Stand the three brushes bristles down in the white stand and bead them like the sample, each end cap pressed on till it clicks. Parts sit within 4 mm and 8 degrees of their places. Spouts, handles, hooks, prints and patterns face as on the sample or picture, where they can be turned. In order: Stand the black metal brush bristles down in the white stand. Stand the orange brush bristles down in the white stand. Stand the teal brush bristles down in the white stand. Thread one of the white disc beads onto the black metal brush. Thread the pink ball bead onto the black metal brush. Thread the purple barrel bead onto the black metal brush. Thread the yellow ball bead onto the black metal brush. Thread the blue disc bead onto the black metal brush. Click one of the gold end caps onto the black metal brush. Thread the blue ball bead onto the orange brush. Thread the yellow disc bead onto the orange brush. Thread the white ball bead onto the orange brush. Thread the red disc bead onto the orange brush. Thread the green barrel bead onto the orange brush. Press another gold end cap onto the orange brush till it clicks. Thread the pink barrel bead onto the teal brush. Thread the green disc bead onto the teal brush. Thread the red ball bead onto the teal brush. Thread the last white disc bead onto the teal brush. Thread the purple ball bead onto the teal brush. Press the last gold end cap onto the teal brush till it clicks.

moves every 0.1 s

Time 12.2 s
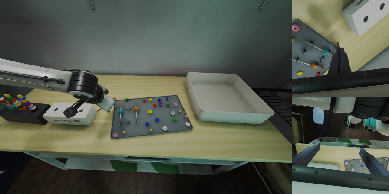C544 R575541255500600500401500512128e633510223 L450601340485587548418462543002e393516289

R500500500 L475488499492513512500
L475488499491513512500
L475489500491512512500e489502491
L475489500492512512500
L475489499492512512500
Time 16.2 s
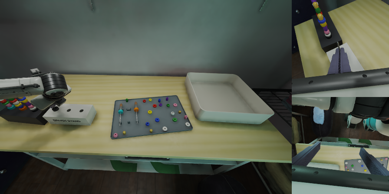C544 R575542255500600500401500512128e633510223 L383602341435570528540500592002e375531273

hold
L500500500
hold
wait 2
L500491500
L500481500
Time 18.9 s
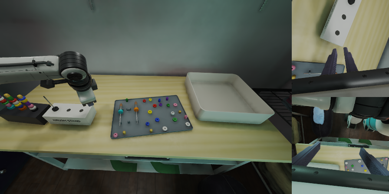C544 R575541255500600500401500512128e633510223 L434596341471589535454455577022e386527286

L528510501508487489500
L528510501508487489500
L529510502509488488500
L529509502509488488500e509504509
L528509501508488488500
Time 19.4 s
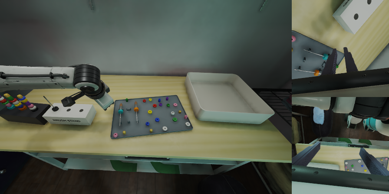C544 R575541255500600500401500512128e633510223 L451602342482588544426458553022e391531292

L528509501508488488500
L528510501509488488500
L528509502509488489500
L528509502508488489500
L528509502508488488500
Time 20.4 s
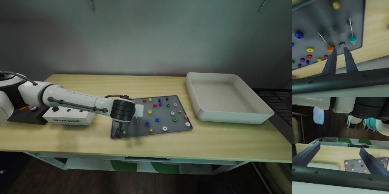C544 R575542255500600500401500512128e633510223 L482612343492575565401488502022e412546304

L524507501508489489500
L519506501506492492500
L513504500504495495500
L506501500502497497500
hold
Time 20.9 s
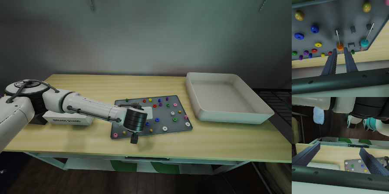C544 R575542255500600500401500512128e633510223 L489615343492571570401500489022e421554306

hold
hold
hold
L500505500
L500511500
L500516500
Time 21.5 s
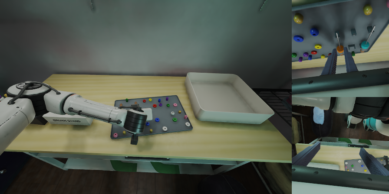C544 R575542255500600500401500512128e633510223 L489618343493571570401500489022e421555306

L500518500e503507499
L500515500e503504500
L500510499
L500505500
hold
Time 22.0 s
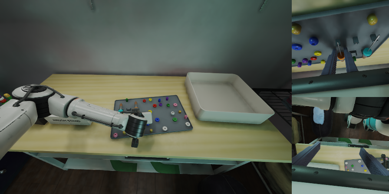C544 R575541255500600500401500512128e633510223 L489623343493571570401500489022e422557305

L500500500
L500500500500500500478
hold
hold
hold
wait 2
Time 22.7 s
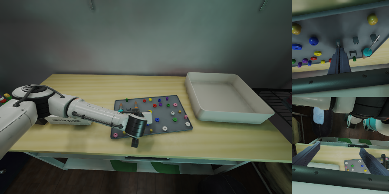C544 R575541255500600500401500512128e633510223 L489623343493571570401500489002e422557305

L500491500
L499483500500501501500
L495478499498502502500
L491477499497504504500
L485481499495508508500
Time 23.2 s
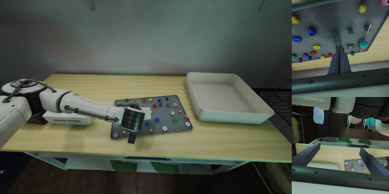C544 R575541255500600500401500512128e633510223 L488616343493572569400498492002e419552306

L480486499493511510500e480477496
L478489499491512511500e480475495
L478489499491512512500
L478489498491512512500
L478489498492512511500
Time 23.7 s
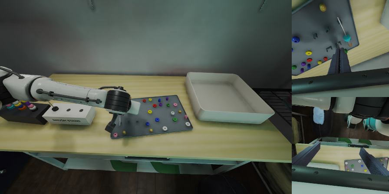C544 R575541255500600500401500512128e633510223 L476607342491580559404477517002e408540303

L478489498492512511500
L477489499491512512500
L477489499491512512500
L478489499492512512500
L477489498492512512500
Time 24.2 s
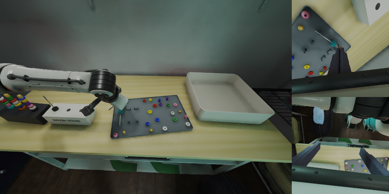C544 R575541255500600500401500512128e633510223 L463601341486586548418462544002e399533298

L476489498492512512500
L477489499492512511500e493487493
L477489499491512512500
L477488499491512512500
L477488499492512512500
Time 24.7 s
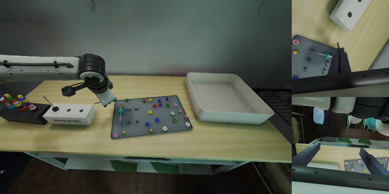C544 R575542255500600500401500512128e633510223 L450596341476589538441455567002e395527294

L476489499492513511500
L476490499491512511500
L475490499492512512500
L475491499492512512500
L475491499492512512500
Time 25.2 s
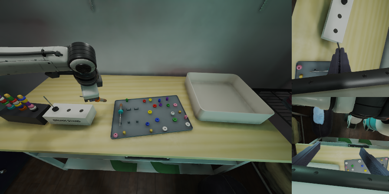C544 R575542255500600500401500512128e633510223 L437590340465588531469457585002e391524291

L475492499492512512500
L474493499492512512500e494493493
L474494500491512512500
L474495500491512511500
L474496500492512511500
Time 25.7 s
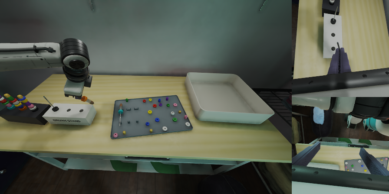C544 R575542255500600500401500512128e633510223 L423586340453584527498469595002e388521287

L474496499492513512500
L474496499492513512500
L474497500492512512500
L474499500491512512500
L474499500492512511500
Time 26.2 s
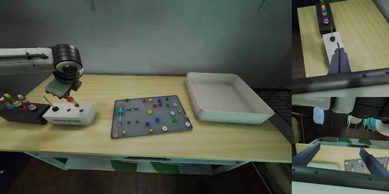C544 R575542255500600500401500512128e633510223 L408585340441576527527487595002e384522283

L476498501493511510500
L482498501494508508500e494498493
L488499500496505506500e497498496
L495500500498503503500e499498498
L499500500
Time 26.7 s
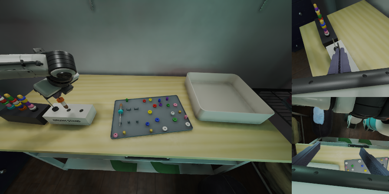C544 R575541255500600500401500512128e633510223 L399584340435571529541500591002e382522280

hold
hold
L500505500
L500511500
L500514500
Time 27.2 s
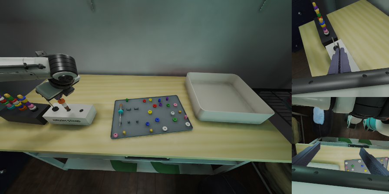C544 R575541255500600500401500512128e633510223 L399586340435571529541500591002e382522281

L500515500
L500517500
L500519500
L500522500
L500522500
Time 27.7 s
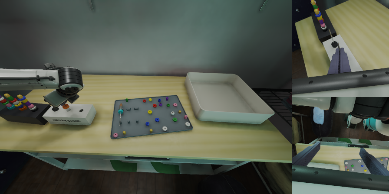C544 R575541255500600500401500512128e633510223 L399598340435571528540500591002e383526283

L500517500
L501511500500500500520
hold
L500502500
hold
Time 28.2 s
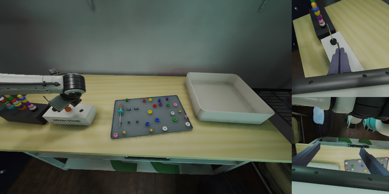C544 R575541255500600500401500512128e633510223 L400602340435570529540500591010e384528284

hold
hold
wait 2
L500491500
L500480500
L500466499e496486492
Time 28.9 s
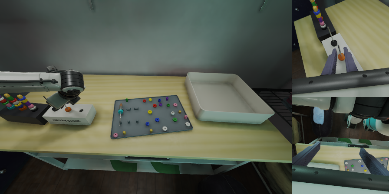C544 R575541255500600500401500512128e633510223 L399598340435571528540500591022e383527283

L501456500501500499500e497482491
L506457499502498498500
L511467499503495496500
L516486500505492493500
L518503500507489490500
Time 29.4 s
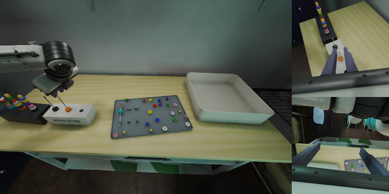C544 R575542255500600500401500512128e633510223 L404580340438574528534493594022e383520281

L518511499508488489500
L518512499509487489500
L518511499509487489500
L518511499508488488500
L519511499508488488500
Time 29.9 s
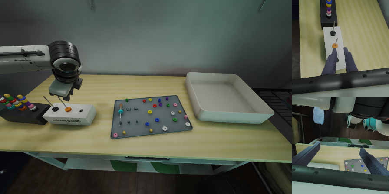C544 R575542255500600500401500512128e633510223 L414586339449582527507473596022e384522283

L518511499508488489500
L518511500509488489500
L518511499509488488500
L518510499508488488500e500501500
L518510500508488488500
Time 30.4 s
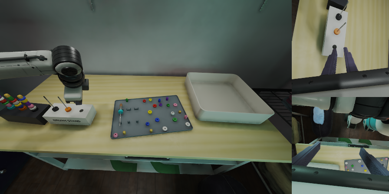C544 R575542255500600500401500512128e633510223 L423591339460587530481460590022e384525284

L519510500508488488500
L518511500508488489500
L518510501509488489500
L519510500509488488500
L518510500508487488500
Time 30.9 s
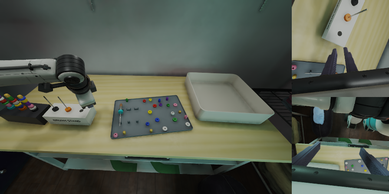C544 R575542255500600500401500512128e633510223 L435597339473589537449454573022e384528285

L517510500508487488500
L518510501509488488500
L518509500509488489500
L518509500508488489500
L518510501508488488500
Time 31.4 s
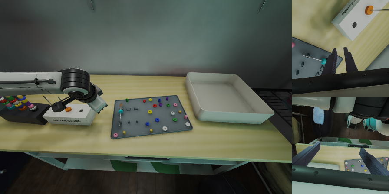C544 R575542255500600500401500512128e633510223 L444603339482587545424458550022e385533286

L518510501509488488500
L518509500509488489500
L518509500508488488500
L517509501508488488500e507508507
L517509501509488489500
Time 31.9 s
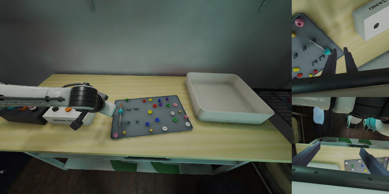C544 R575541255500600500401500512128e633510223 L454608339489582556407472525022e388538290

L517508501509488489500
L517509500508488488500
L516509501508488488500
L516508501508488489500
L515507500508488489500
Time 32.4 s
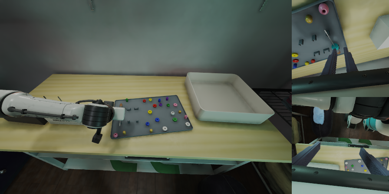C544 R575541255500600500401500512128e633510223 L463612339492576565401489502022e395547295

L512506500506491492500
L507504500504495495500
L503502500502498497500
hold
L500500500500500500500
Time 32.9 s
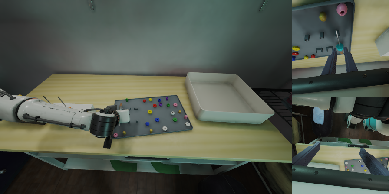C544 R575541255500600500401500512128e633510223 L467614339493571570401500489022e398551296

hold
hold
L501505500
L501510500
L500515500e504504501
L500517500
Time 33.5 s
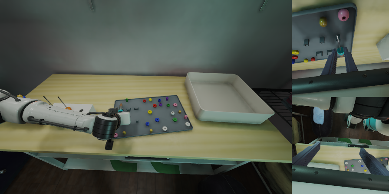C544 R575541255500600500401500512128e633510223 L467619339492571570401500489022e399553296

L500515500
L500511500
L500505500
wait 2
L500500500500500500478
hold
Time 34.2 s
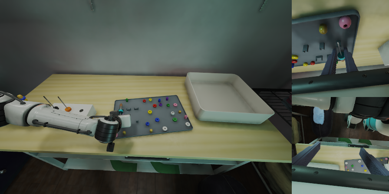C544 R575541255500600500401500512128e633510223 L467623339493571570401500489022e400555296

hold
hold
hold
hold
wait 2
L500491500
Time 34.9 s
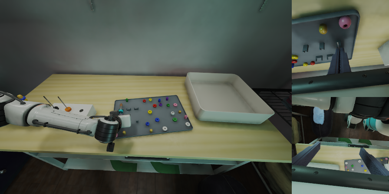C544 R575541255500600500401500512128e633510223 L467623339492571570401500489002e400555296

L499482500
L497478500499502502500
L495479499497505505500
L493483500496509509500
L492487500494511511500e491479498
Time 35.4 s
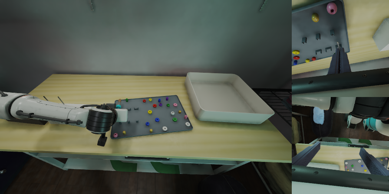C544 R575541255500600500401500512128e633510223 L465612339492573568400490500002e397548296

L490490499493512512500e492480497
L489491499493513512500e492483495
L489491499493513512500e492483495
L490490499493513512500
L490490500493512512500
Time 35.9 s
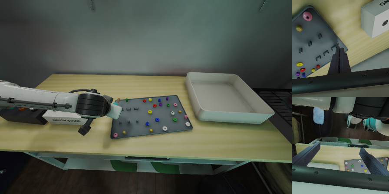C544 R575541255500600500401500512128e633510223 L459607339491580559408470526002e392538293

L489491500494512513500
L488491500494513513500
L489490499493513512500
L489490499493513512500
L489490500493513512500
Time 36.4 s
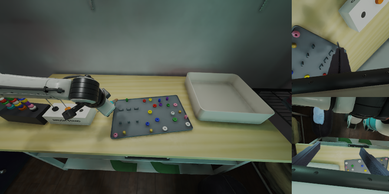C544 R575541255500600500401500512128e633510223 L453602339486584553425456549002e390532291

L489490500493512513500
L488490500494512513500
L488490499494513512500
L488491499493513512500
L488491500493513512500e502489499
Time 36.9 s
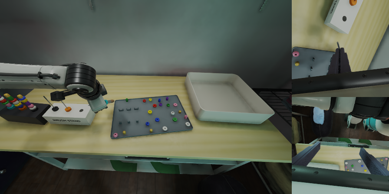C544 R575541255500600500401500512128e633510223 L446596338477586546454449573002e390527290

L488491500493513513500e501488499
L487491500493512513500
L486491500493512512500
L487491500494513512500
L486492500494513512500
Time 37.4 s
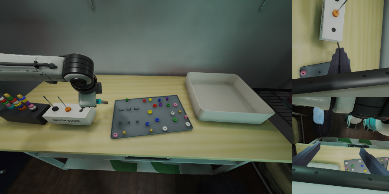C544 R575541255500600500401500512128e633510223 L439591338467585542486452587002e390522289

L487492500493513512500
L486492500493513513500
L485493501493513513500
L485493501493512512500
L486494500494512512500
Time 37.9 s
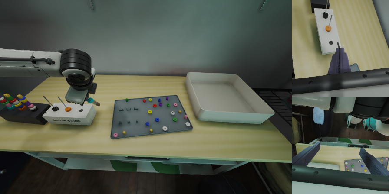C544 R575541255500600500401500512128e633510223 L431587339458581540518464592002e390519288

L485495500494513512500
L485495501493513512500e498494496
L485495501493513512500e498493496
L485496501493513512500
L484497501493513512500
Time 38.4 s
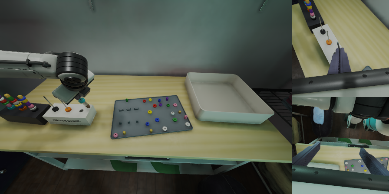C544 R575542255500600500401500512128e633510223 L423585339450576542547484587002e388517286

L485497501494512512500
L486497501494511512500
L489499501495509509500
L493500501497506505500
L497500500499503502500
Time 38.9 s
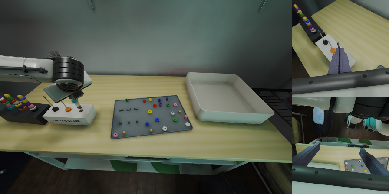C544 R575542255500600500401500512128e633510223 L417584340445571544562500578002e386517284

L499499500500501501500
hold
hold
L501506500
L501511500
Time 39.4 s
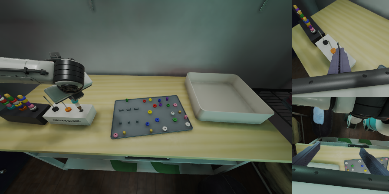C544 R575542255500600500401500512128e633510223 L417586340445571544563500578002e386518284

L500514500
L500515500
L500517500
L500520500
L500521500
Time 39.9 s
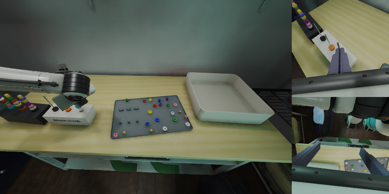C544 R575542255500600500401500512128e633510223 L417595340445571544563500578002e387521286

L500521500e503507505
L500518500e502505504
L500512500500500500520e502503503
hold
L500501500
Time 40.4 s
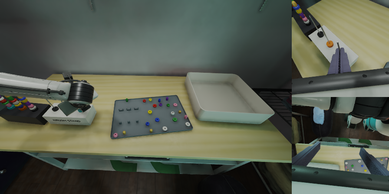C544 R575541255500600500401500512128e633510223 L417602340445570544563500578002e389524288

hold
hold
hold
hold
hold
L500491500
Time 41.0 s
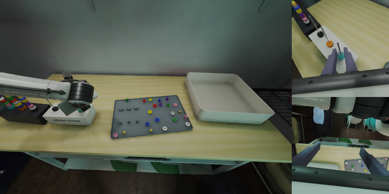C544 R575541255500600500401500512128e633510223 L417602340445571544563500578022e389524288

L500481500
L500466499
L501455500500500500511
L505455499500498499500
L510463498501495498500e507481500
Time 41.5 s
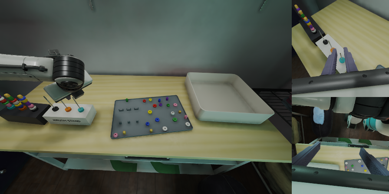C544 R575541255500600500401500512128e633510223 L418581339445571543561499579022e387517284

L518483497502490496500
L525502495503485495500
L528511494503483494500e530497524
L528512494504482493500e532491520
L528512494504482493500e530493517
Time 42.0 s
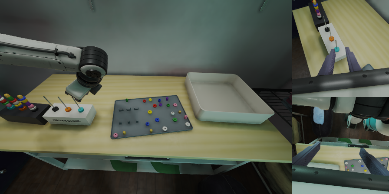C544 R575542255500600500401500512128e633510223 L432583336442575531535488593033e400512293

L528512494504483493500e530494515
L529512494504483493500e529494513
L529511494504483493500e526498512
L529511493503483493500
L529511494503483493500
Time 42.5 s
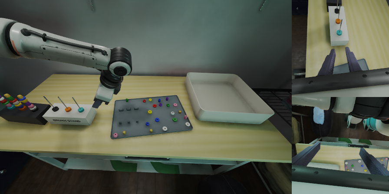C544 R575542255500600500401500512128e633510223 L448589333444581517500479598033e416511301

L529512494504483493500
L530512494504483493500
L530511494504484493500
L530511495504484492500
L529512495504483492500e517506505
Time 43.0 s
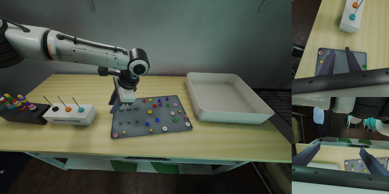C544 R575542255500600500401500512128e633510223 L465595329451587506466474591033e427516306

L529511495504483493500
L530511495504483493500
L530512495504483493500
L530512495503483493500
L530511495503483493500
